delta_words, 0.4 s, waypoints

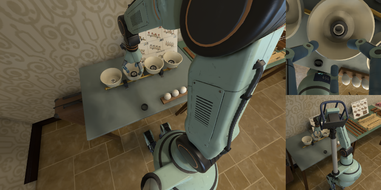R -52 453 421, 0 100 0, 97 0 24, 64, tips 0 -41 146, 36 17 147, -33 22 146. Base. Head -22 62. Camera 625, 0 88 47, 100 0 0

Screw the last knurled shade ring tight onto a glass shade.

R right 20 up 3 near 59 ccw 46 open 6t500498500i501504500m496500500 B500500500
